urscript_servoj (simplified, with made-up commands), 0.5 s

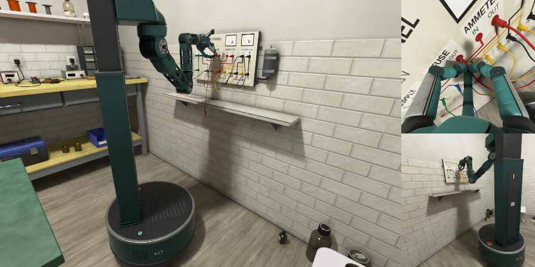R joints -45 45 137 -17 -91 160, 501 281 1116, 79 17 -59, -43 -52 -74, 5, tips 0 -11 149, 9 5 150, -9 5 150. Torso joints 518. Base. Camera -40 -1054 1133, 30 88 -37, 95 -32 1
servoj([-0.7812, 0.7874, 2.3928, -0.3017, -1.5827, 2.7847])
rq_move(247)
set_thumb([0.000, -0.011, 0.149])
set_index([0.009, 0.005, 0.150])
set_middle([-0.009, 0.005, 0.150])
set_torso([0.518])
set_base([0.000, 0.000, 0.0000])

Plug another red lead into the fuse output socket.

servoj([-0.7758, 0.7876, 2.3735, -0.2964, -1.5646, 2.7906])
rq_move(255)
set_thumb([0.000, -0.007, 0.148])
set_index([0.001, 0.001, 0.146])
set_middle([-0.002, 0.002, 0.146])
set_base([0.000, 0.000, 0.0001])
